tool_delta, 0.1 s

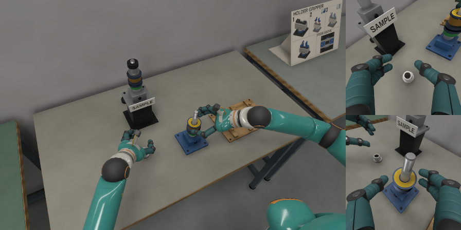R 112 678 505, -76 57 32, 29 -14 95, 64, tips 0 -41 145, 12 40 146, -12 40 147. L -97 697 440, 19 57 80, 91 21 -36, 46, tips 0 32 145, 12 -31 146, -12 -31 147. Base. Camera 824, 2 78 62, 100 -3 0

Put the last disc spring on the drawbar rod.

R486502468500499500504t500498500i500503500m500500500 L500500500500500500501t500500500i500500500 B500500500
